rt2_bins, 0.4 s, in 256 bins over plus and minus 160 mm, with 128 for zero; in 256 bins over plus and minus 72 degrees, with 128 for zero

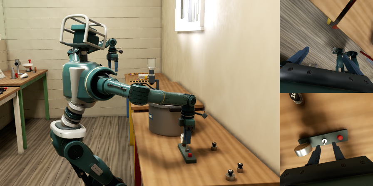R 386 -511 88, 0 0 -100, -41 -91 0, 38. L 401 440 351, 0 0 -100, 0 -100 0, 110. Base. Camera -506 -1622 629, 47 86 -20, 87 -49 -1

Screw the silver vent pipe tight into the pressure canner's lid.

0 130 131 126 128 128 128 166 128 128 128 128 128 128 0 128 128 128
